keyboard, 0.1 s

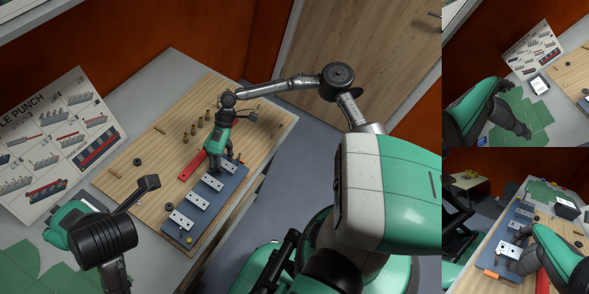R 91 909 541, 28 94 -21, -58 -1 -81, 39, tips 16 19 124, 25 73 126, 7 72 125, -10 42 57, -22 42 52. L -188 593 192, 0 100 0, 83 0 -56, 96, tips 15 12 123, 21 -106 124, 4 -106 125, -13 -107 122, -28 -104 102. Base. Camera 1813, 7 83 56, 100 -8 0

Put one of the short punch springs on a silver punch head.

R> z3 ring 0 0 -1 little 1 -1 3
